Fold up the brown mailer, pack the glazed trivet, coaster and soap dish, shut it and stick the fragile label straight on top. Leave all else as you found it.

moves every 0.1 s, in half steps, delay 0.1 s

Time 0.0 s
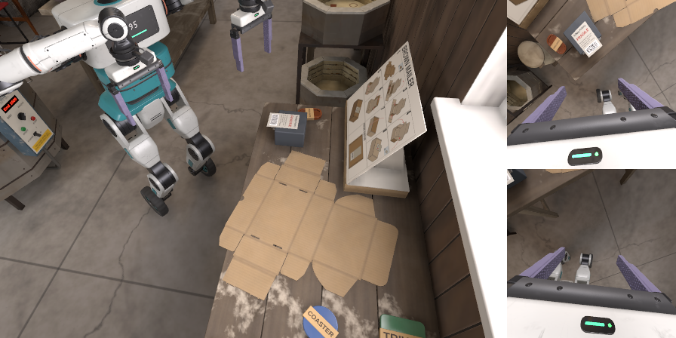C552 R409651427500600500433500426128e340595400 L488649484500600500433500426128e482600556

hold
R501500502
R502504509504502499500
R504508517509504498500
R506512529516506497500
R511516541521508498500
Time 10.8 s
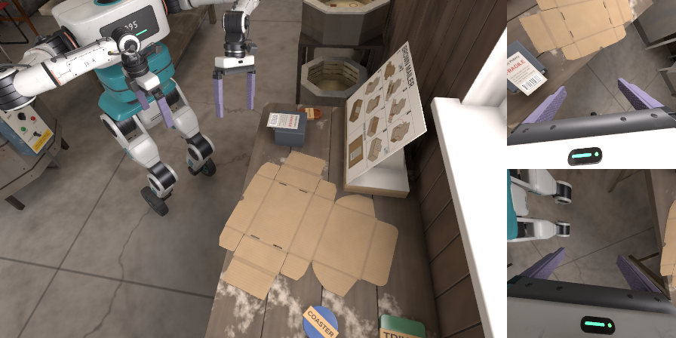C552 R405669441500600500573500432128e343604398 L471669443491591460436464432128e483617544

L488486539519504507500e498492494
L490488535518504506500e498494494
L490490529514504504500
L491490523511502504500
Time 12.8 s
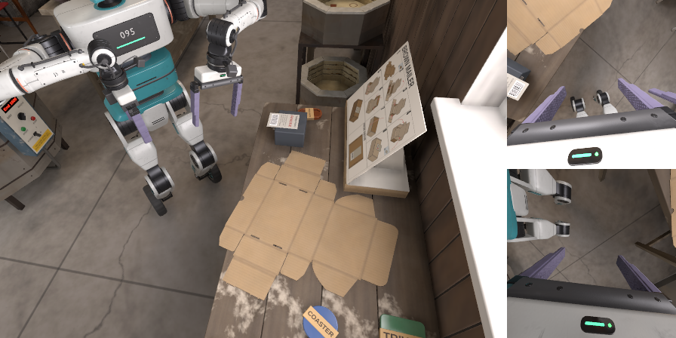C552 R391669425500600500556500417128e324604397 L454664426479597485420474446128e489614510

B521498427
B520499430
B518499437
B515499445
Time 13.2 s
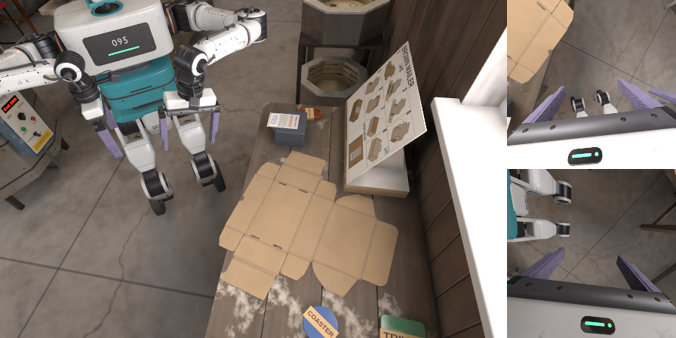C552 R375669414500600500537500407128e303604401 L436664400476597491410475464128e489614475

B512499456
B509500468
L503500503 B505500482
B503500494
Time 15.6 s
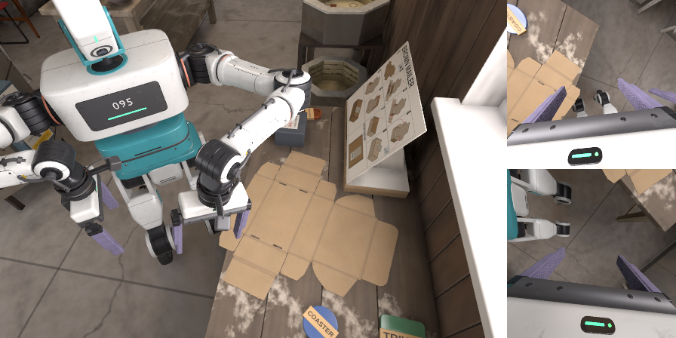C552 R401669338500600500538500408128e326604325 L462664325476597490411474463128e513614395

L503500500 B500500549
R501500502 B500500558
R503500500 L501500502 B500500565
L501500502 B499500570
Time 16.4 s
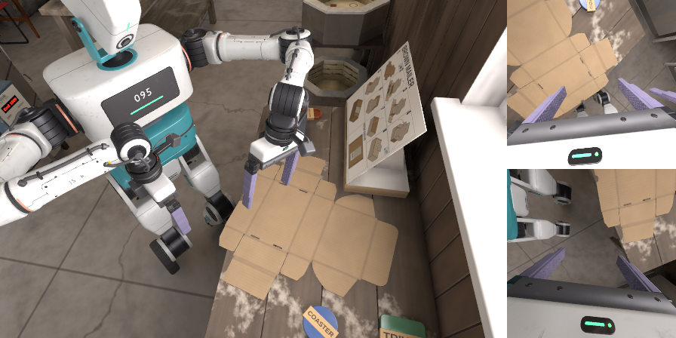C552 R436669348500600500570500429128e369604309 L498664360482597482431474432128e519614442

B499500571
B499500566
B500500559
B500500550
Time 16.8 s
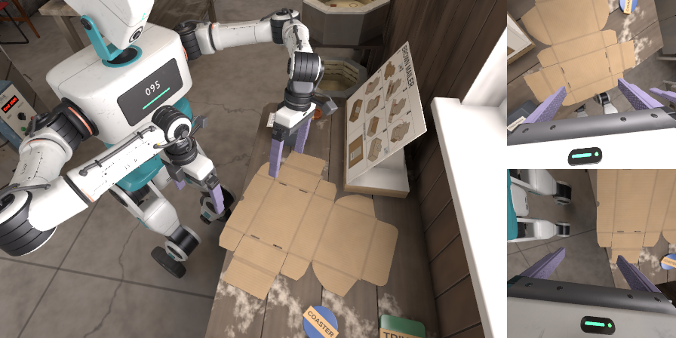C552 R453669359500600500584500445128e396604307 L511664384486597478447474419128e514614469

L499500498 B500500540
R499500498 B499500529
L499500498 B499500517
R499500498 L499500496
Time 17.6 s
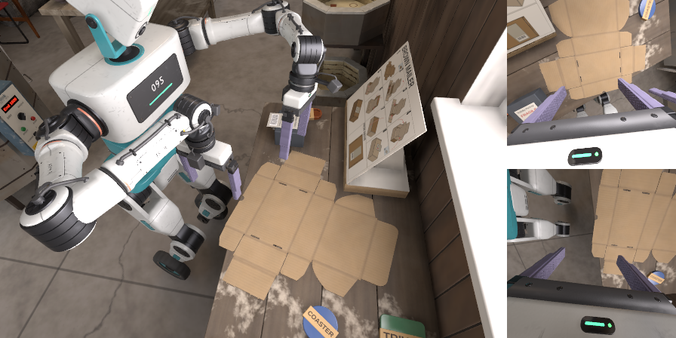C552 R460669367500600500589500455128e413604308 L515664398489597477457474414128e507614485

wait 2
R500502500 L500502500
R500512500e500512500 L500512500e500512500
R500530500e500530500 L500530500e500530500
R500544500e500542500 L500546500e500544500
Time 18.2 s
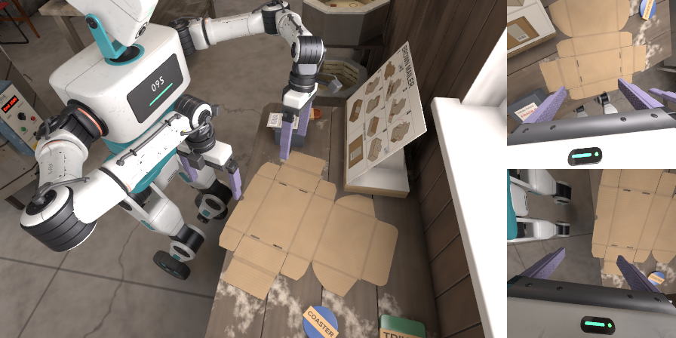C552 R460670367500600500589500455128e413605308 L515665398489597477457474414128e507615485

R500550500e500546500 L500550500e500548500
R500550500e500548500 L500550500e500546500
R500544500e500546500 L500542500e500544500
R500530500e498536501 L500530500e499536498
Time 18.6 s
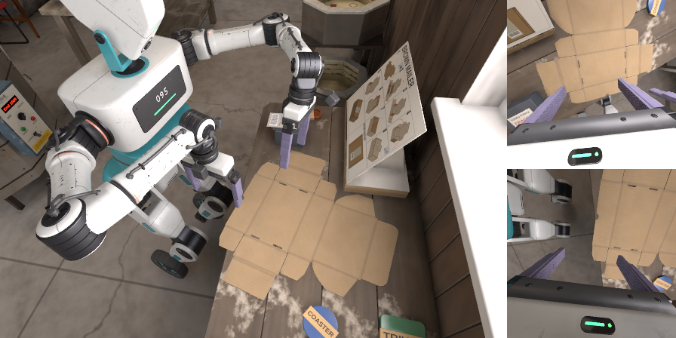C552 R460681367500600500589500455128e413615308 L515676398489597477457474414128e507625485

Re497516500
hold
R500500500
hold
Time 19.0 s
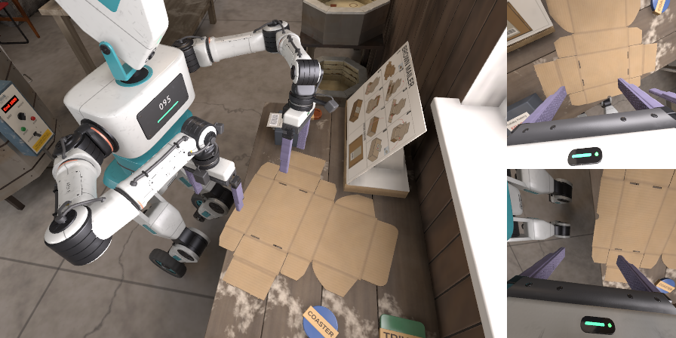C552 R460684367501600500589499455128e413619309 L515679398489597477457474414128e507629485

hold
R502518509500500500460 L495520481498500501460
R503536519500500500460 L489540465497500503460
R505544522500498500460 L488550458494500502460
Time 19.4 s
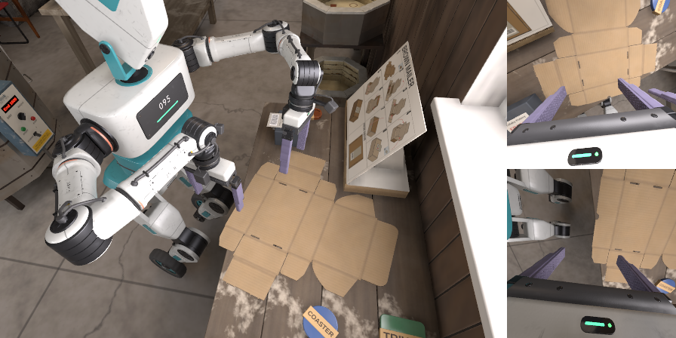C552 R461686367500600500589500455128e414620309 L515681396488596477457474414128e507630484

R505544522500498500460 L488546458494498502500
R504542520500500500460 L488546458494498502460
R504542520500500500460 L488546458494500502460
R502542521502498499460 L486546459494500502460
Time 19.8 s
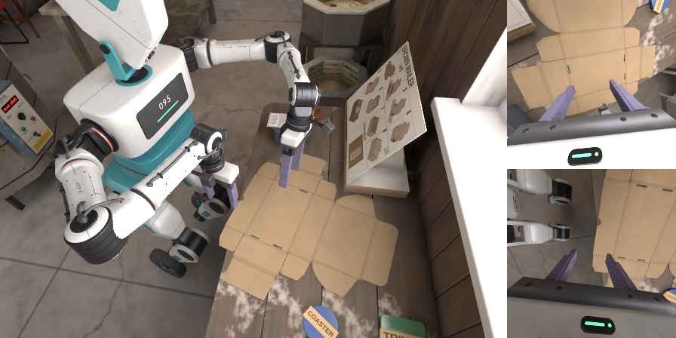C552 R462696372500600499590500456061e419624311 L512692387486595473458470414088e508636479

R502544521502498499474 L486546459494498502460
R505542522 L486546459496498501468
R505542522500500500500 L489546459496498501500
R504542520e523512518 L488546458494500502500
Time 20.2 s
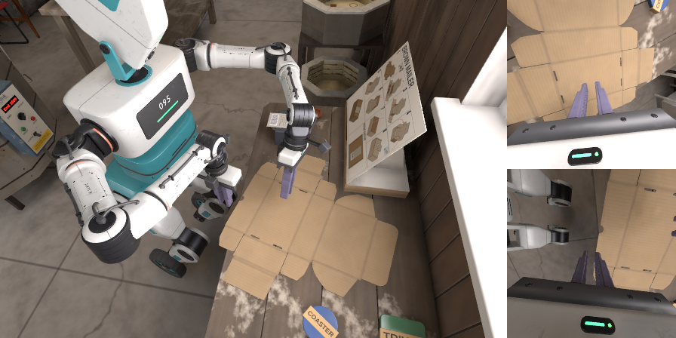C552 R462705377500600500590500456016e423629313 L509702378485594470459466415016e507642473

R503538519e519514513 L489544462494500502500e495520475
R502524512e510514505 L493526477
Re503504503
hold
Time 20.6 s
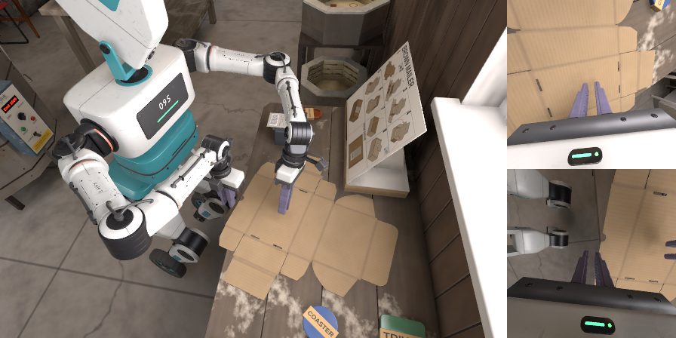C552 R463713381500600500590500457016e427632316 L507710371483593467460463416016e506646467

R500498500500500500484 L501498502500500500484
hold
R500500500
hold
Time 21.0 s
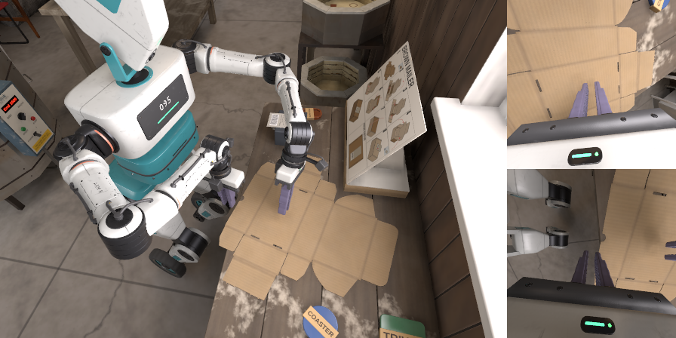C552 R463713381500600500590500456016e427632316 L507710371484593467460463416016e506647467

hold
hold
R500502500 L500502500
R500508500 L500512500
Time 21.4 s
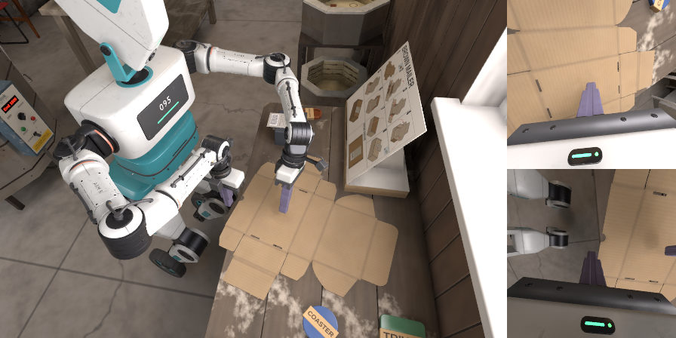C552 R463713381500600500590500456000e427632316 L507710371484593467460463416000e506647467

R500516500 L500522500
R500520500 L500526500
R500518500 L500524500
R500518500 L500524500
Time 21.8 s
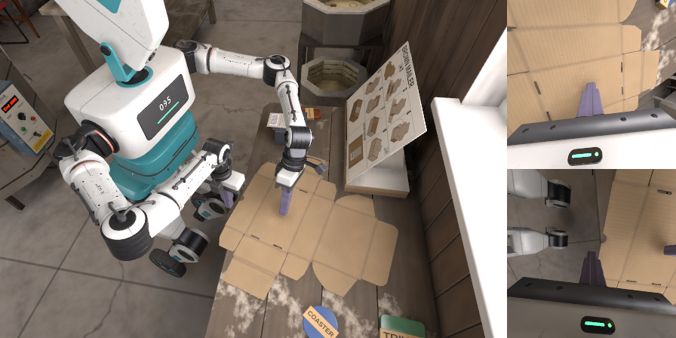C552 R463716381500600500590500456000e428634316 L507715371484593467460463416000e506649467

R500518500 L500524500
R502512499
L500514500500500500500
hold
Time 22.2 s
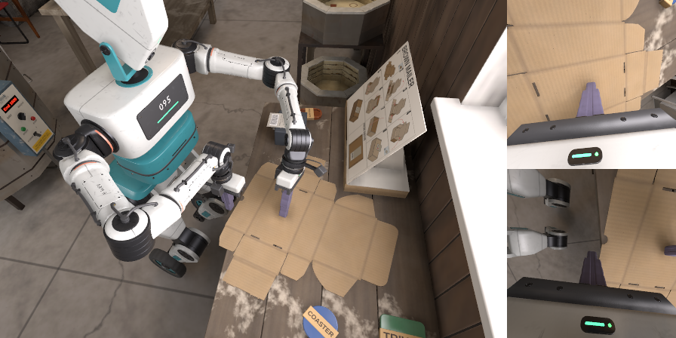C552 R463719381500600500590500456000e428636316 L507717371484593466460463417000e506651467

R500500500
hold
R503496500 L500516500
R506492498 L500520500
R510494497
R513500494
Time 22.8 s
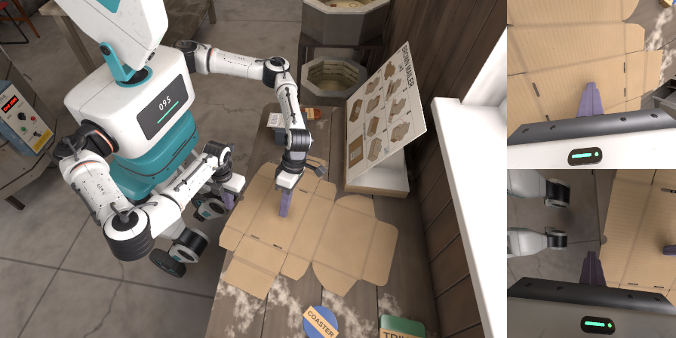C552 R463718381500600500590500456000e428635316 L507717371484593466460462417000e506651467

R510502494
R509502495
R509502495
R510502494
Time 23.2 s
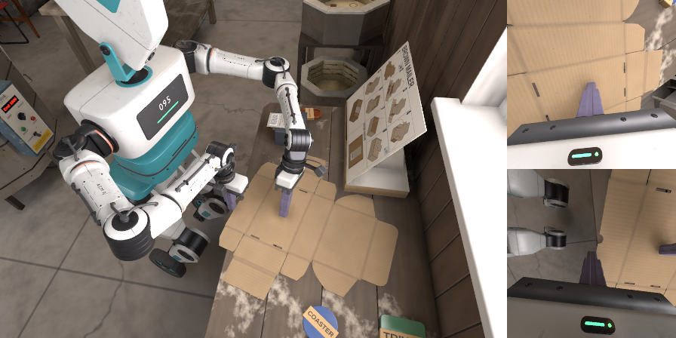C552 R465718380500600500590500456000e428635316 L507717371484593466460462417000e506651467

R510504494
R510502494
R512494495
R512486495
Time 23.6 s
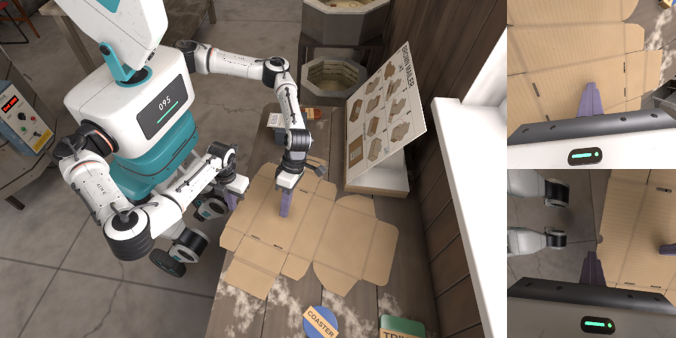C552 R466718380499600500590501457000e428636316 L507717371484593466460462417000e506651467

R513480494
R516478494
R519474492500500497500
R522472492
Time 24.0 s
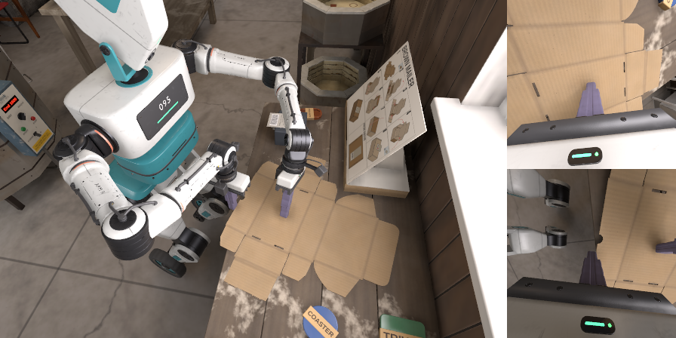C552 R466715379499600500590501457000e428634316 L508717370485593465460462417000e506651467

R528472490
R528474490 L491518502
R510484499 L490506503
R486498509 L495490504
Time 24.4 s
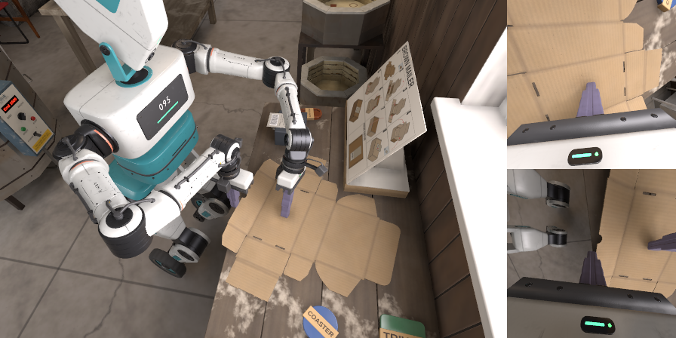C552 R469709378498600501590502457000e428632316 L508717370485593465460462417000e506651467

R472504516 L530478501
R466510516e498496501 L576468494
R478522511 L598482486
R490530506 L598500483
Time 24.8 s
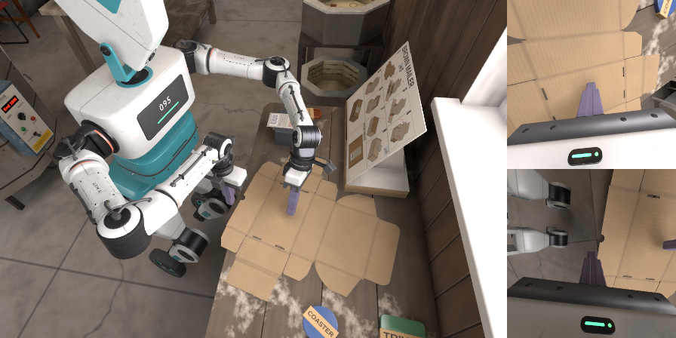C552 R464710380500600500590500457000e427631316 L516713370484593466460463416000e505649465

R496536501 L572516486
R497534500 L543526492
R500520500 L520532496
L507530496
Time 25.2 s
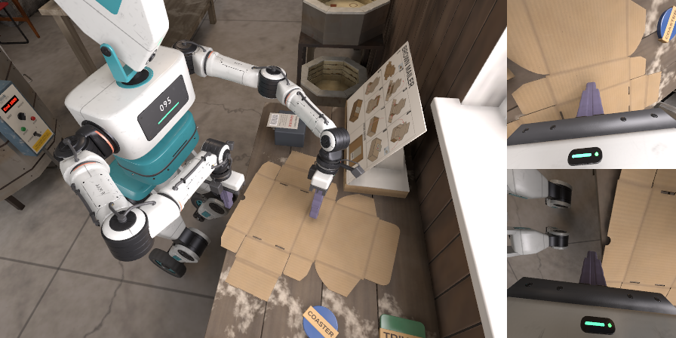C552 R463717381500600500590500457000e428635316 L531715367483593466460462417000e501650453

L502520499
R502502499
hold
hold
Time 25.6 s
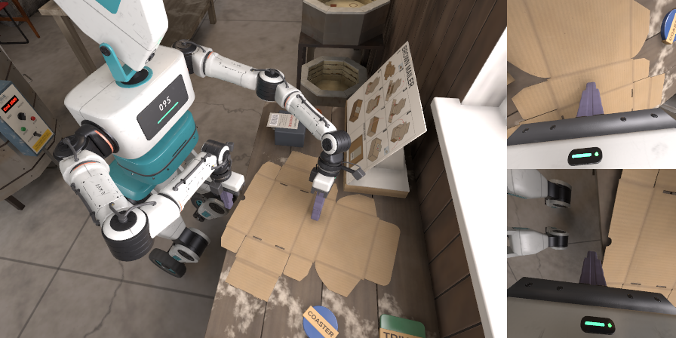C552 R462717381500600500590500457000e428635316 L532717367483593466460462417000e501651452

hold
hold
hold
R503502497
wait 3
R509500495
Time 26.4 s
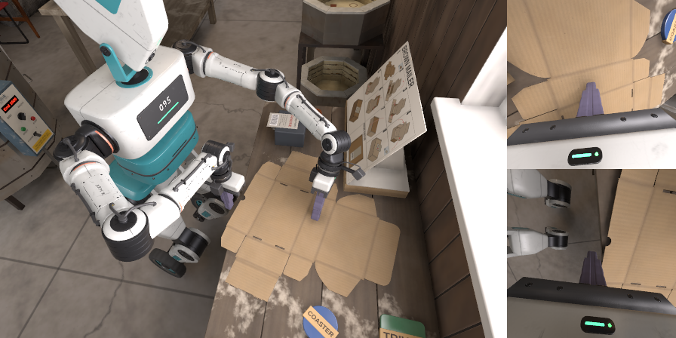C552 R463718381500600500590500457000e428635316 L532717367483593466460462417000e501651452

R518500490500498500500
R521502488
R519500489500498500500
R515492490
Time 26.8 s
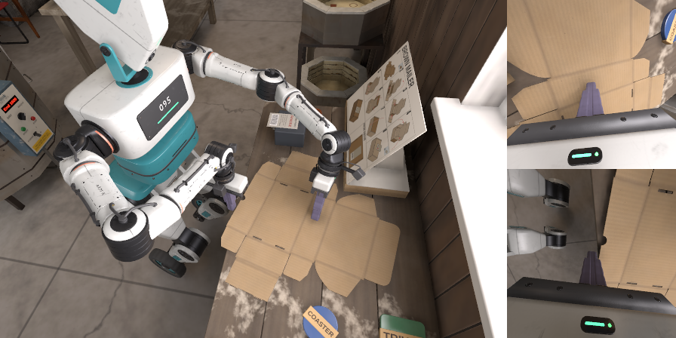C552 R465718379500600500591500457000e428635316 L532717367483593466460462417000e501651452

R512482493
R513474494
R515468496
R516464494
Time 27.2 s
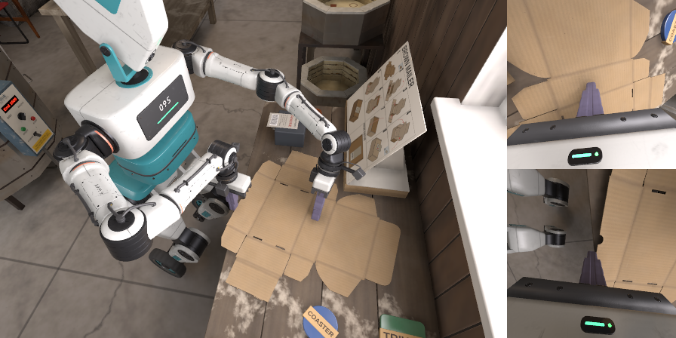C552 R467714378500600500591500458000e427634316 L532717367484593466460462417000e501651452

R519460492
R524452491e498468504
R529444488
R534442487
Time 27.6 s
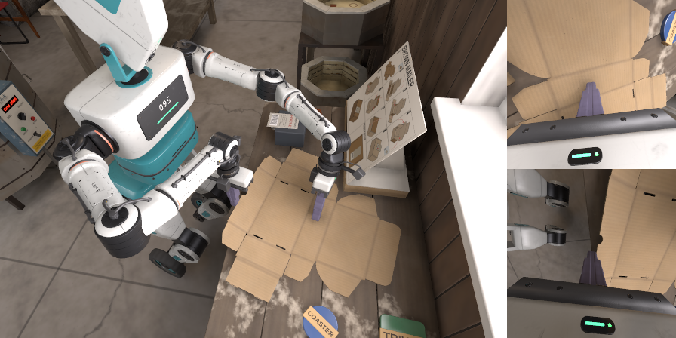C552 R470705377499600500591501458000e427629316 L532717367484593466460462417000e501651452

R535444486
R540446485
R541448484
R544450481
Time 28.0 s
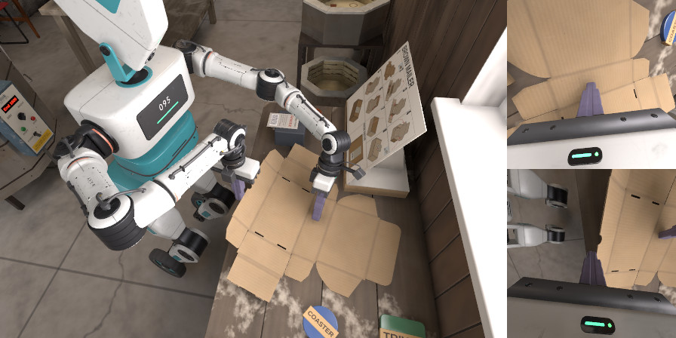C552 R475693374499600500591501458000e427624317 L533717367484593465460462417000e501651452

R547452481
R549456480
R552460477e513482518
R554466478e517482523
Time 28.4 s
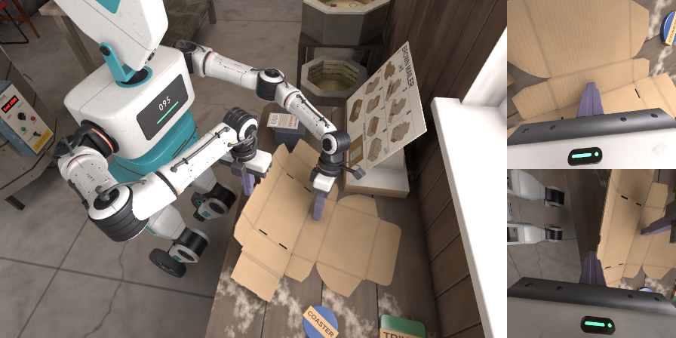C552 R484682370499600500591501458000e429620320 L533717367484592465460462417000e501651452

R556470476e518486524
R557472475e520488527
R555476475499500498500
R535488483
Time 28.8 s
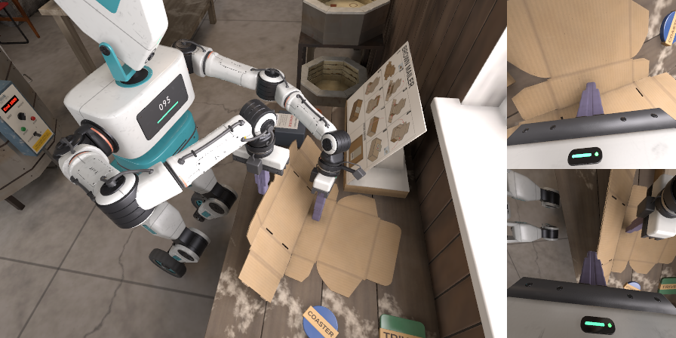C552 R494674366500600501591501458000e432617325 L533717367484592465460462417000e501651452

hold
hold
R498506501
R470522515
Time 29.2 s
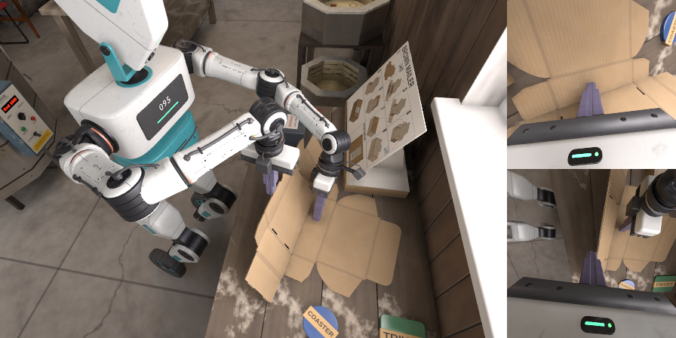C552 R498672364500600500591500458000e434616328 L533717367484592465460462417000e501651452

R439538527
R428548532
R429554531e473512468
R436562530
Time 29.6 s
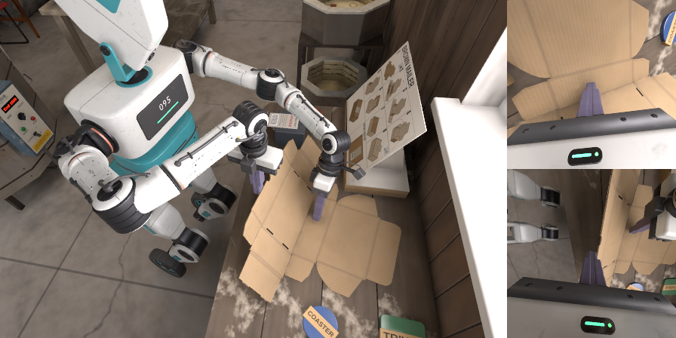C552 R488678369501600500591499458000e429619322 L533717367484592465460462417000e501651452

R441570529
R442574528
R443572525
R441572526
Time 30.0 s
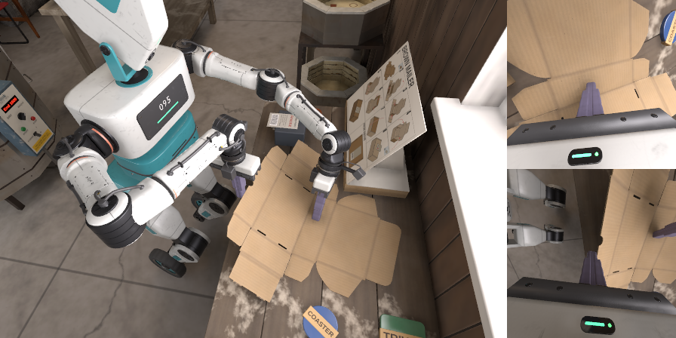C552 R474693375501600500591499458000e426623317 L533717367484592465460462417000e501651452

R445568525e498526491 L497516503
R466556516e503516500 L497504503
R491544505e503518497 L494488502
R500536500e504522499 L480464507501498502500
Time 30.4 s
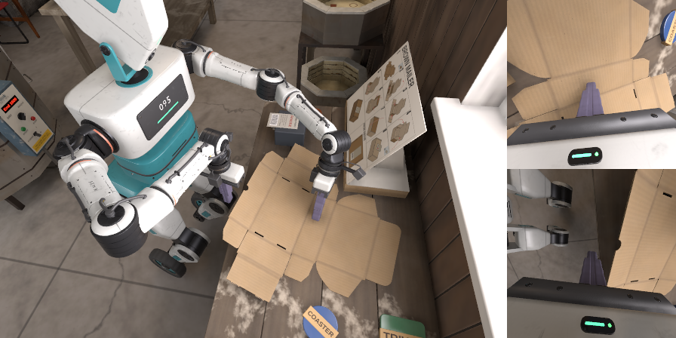C552 R463707380500600500591499458000e426629315 L533717367484593466460462417000e501651452

R500536500e505518503 L461444509500496500500
R500536500 L433466514e522484563
R503534500 L415500517e518492558
R502520499 L429520512e509506539
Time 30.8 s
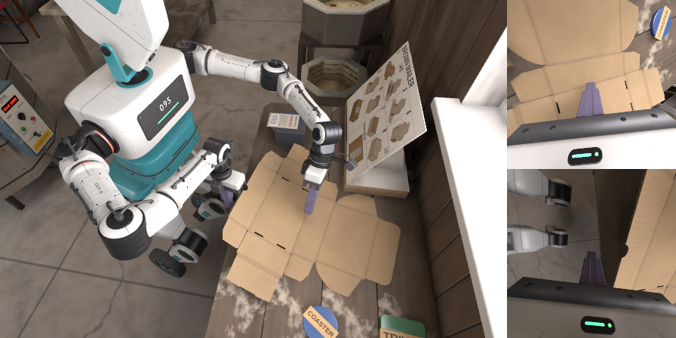C552 R463715380500600500591500458000e427633316 L524709369485593466461463416000e505647461

R500508500 L457528508
L480530504
R500500500 L493532501
L499532498
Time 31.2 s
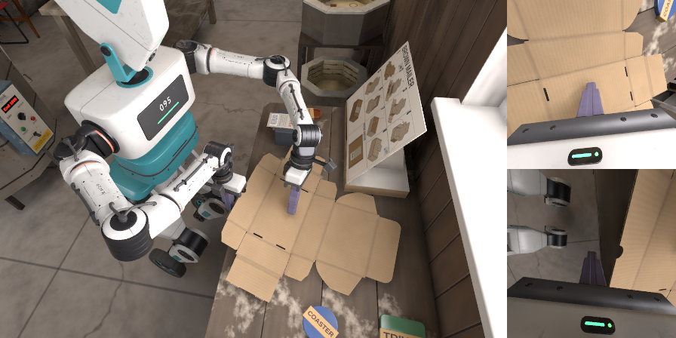C552 R464718380500600500591500458000e428634316 L513714371485593466461463416000e506649467

L500528497
L500522500
hold
hold
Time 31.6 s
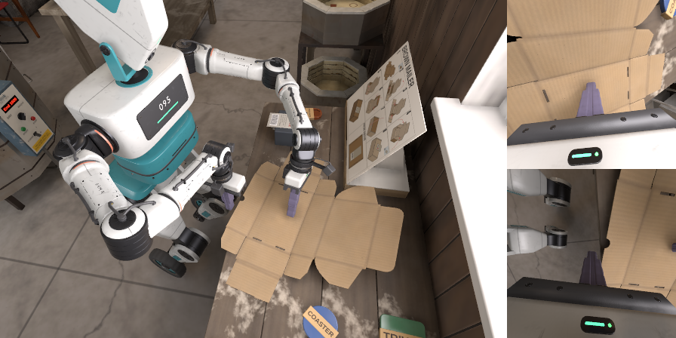C552 R463718380500600500591500458000e427634316 L513717371484593465461462416000e506651467

hold
R500500494 L498520494
R498500491 L495520488
R495502488 L491520484
R498502488 L491520484
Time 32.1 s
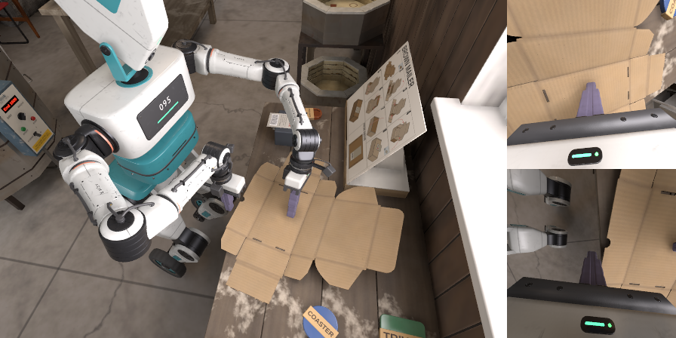C552 R463718379500600500591500458000e427634315 L513717370485593466461463416000e505651466

R507500486 L493520488
R514500486500498500500 L494520492
R518500487
R518500487
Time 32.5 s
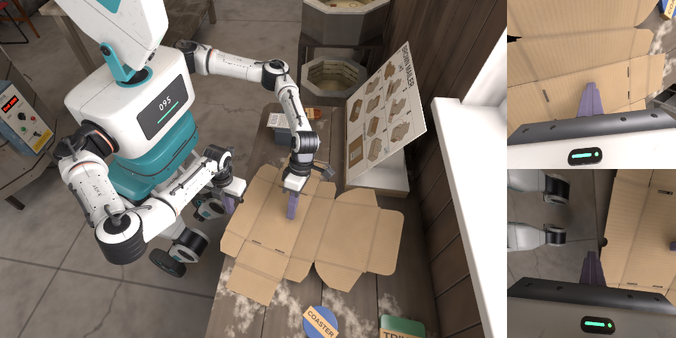C552 R464718376500600500591500459000e425634314 L513717368485593466461463416000e505651464

R517488489
R515474490
R521464490
R525462489
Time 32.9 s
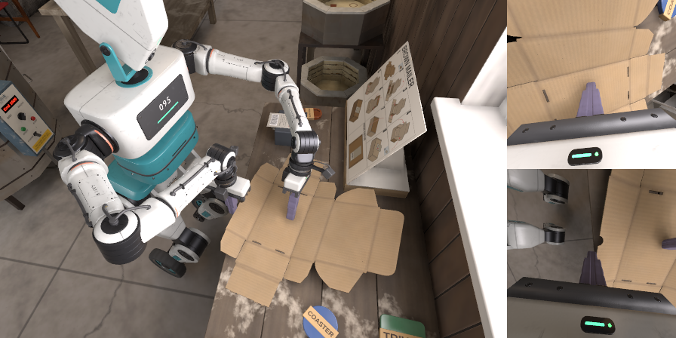C552 R467714374500600500591500459000e425633314 L513717368485593466461463416000e505651464

R529464488
R534468487503500497500
R538474483512500493500
R541480484525500487500
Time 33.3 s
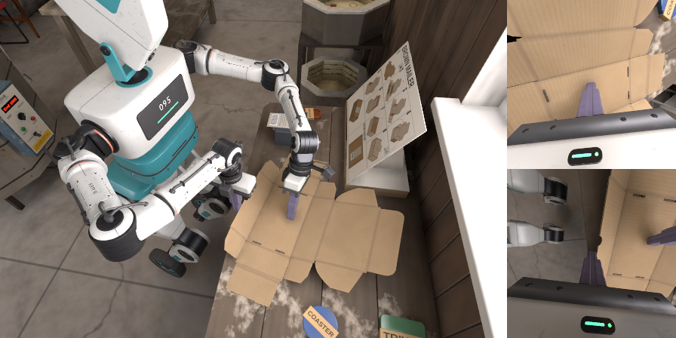C552 R472707372500600502591501459000e425631314 L513717368485593465461462416000e505651464

R541488481535500483500
R543492480540500482500
R547498476537502482500e443532467
R553504473531502484500
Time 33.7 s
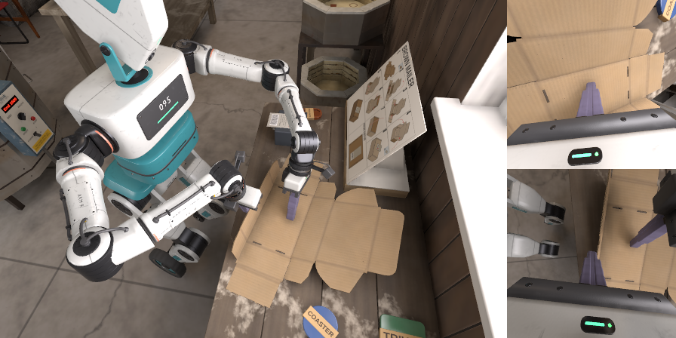C552 R480704369511595528592501460000e414636306 L513717368485593465462462416000e505651464

R555516472518502490500
R547522476
R504502492
R455474506
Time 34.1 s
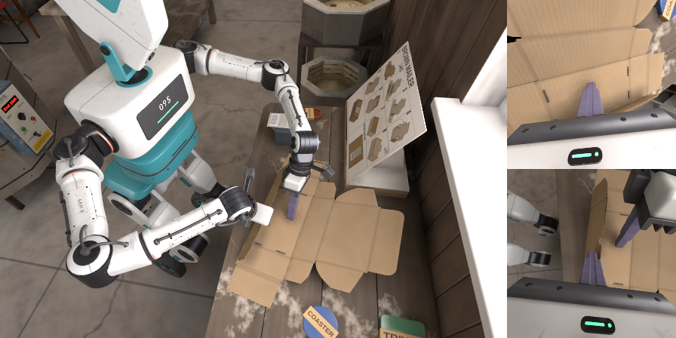C552 R489706365516590539592501460000e411642305 L513717368485592465462462416000e505651464

R428454495
R426448471
R448454432500500500500e424478478
R477460399
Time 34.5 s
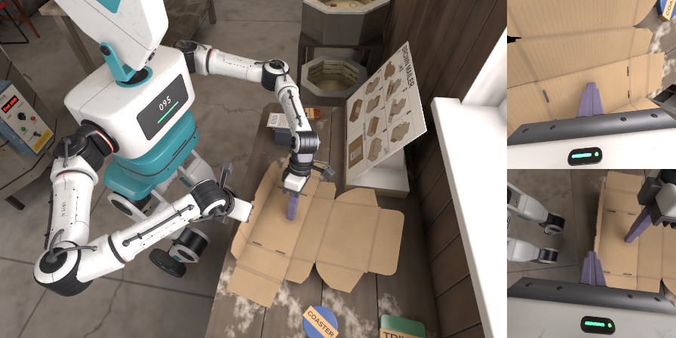C552 R475696361518591538591500459000e400638300 L513717368485592465462462416000e505651464

R496464383
R504470381501502502500
R518482394505510503500
R532492413511520507500 L493522501503500500500
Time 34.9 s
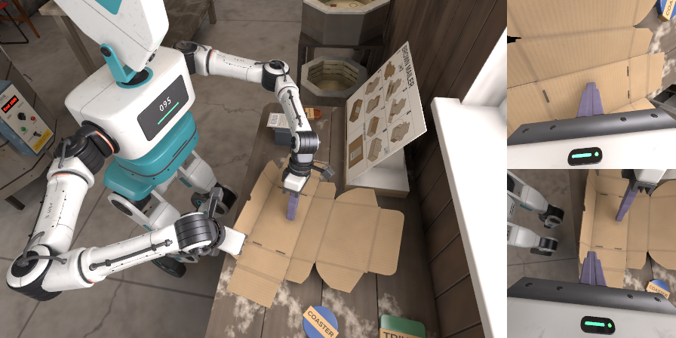C552 R474689339518590539591500459000e389637298 L513717368485593465461462416000e505652464

R539502438519534510500e518502503 L493520501507498486500
R542508457527548514500e515504503 L494518502511496473500
R544514465530554514500 L494518502513494466500
R551518470530552514500 L494516502513494466500
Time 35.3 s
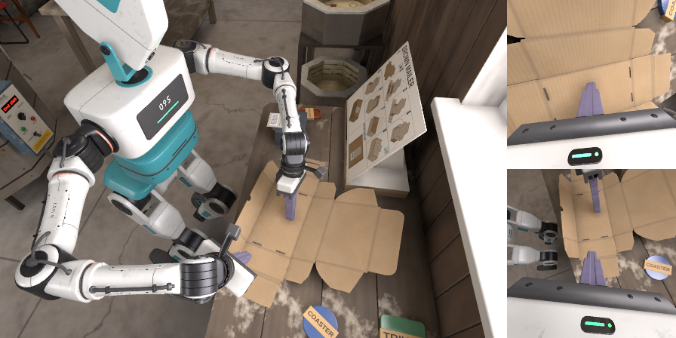C552 R482689324523584549575517435000e392637298 L513717368500595469459472413000e505648463

R555520472529552515500 L494516502514494467500
R555520472529554515500 L494516502513494468500
R556518474529554512500 L494514502511494467500
R556520474529552512500 L493514504511494467540
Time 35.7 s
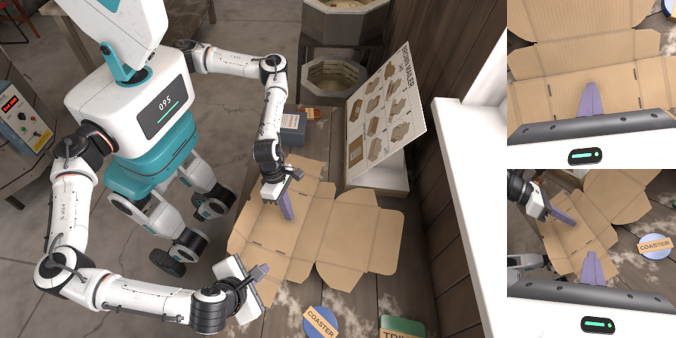C552 R494693318535576555541540418000e397642299 L512717368527594478458491410000e504642457

R555520472530552514500e516510507 L493514504504496473540e491490471
R555518475530554514500 L493516504496498480540e495496488
R556518474529554512500 L494516505493500482540
R556520474529552512500 L494516505492500481540
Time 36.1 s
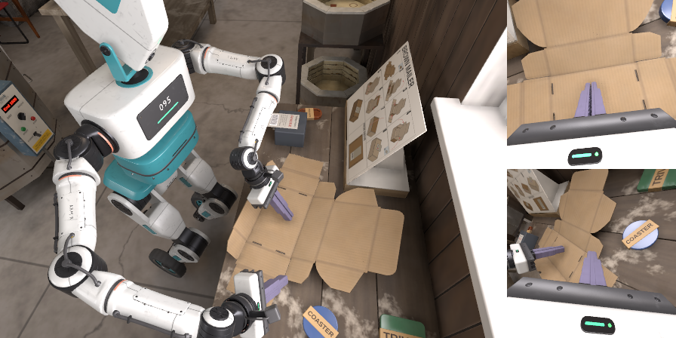C552 R506696312550568555503561421000e402645301 L511716367548585478459499409014e501639451

R555520472530552514500 L501516510493498480540
R557518475530554514500 L502516509493498480540
R555520475529554515500 L503516510492498481540
R553520476529552515500 L504516507492500481538
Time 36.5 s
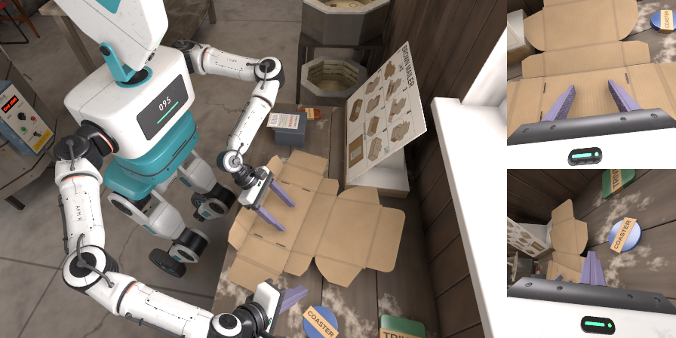C552 R516700307562562548472575439000e406649303 L511716368560575473459500409082e501640449

R553526479527548514500 L504518507495498481500
R553534489523542509500 L501516504491500484500e491510484
R554548502512526505500 L497516503496500493500e494508490
R551558514 Le499508498
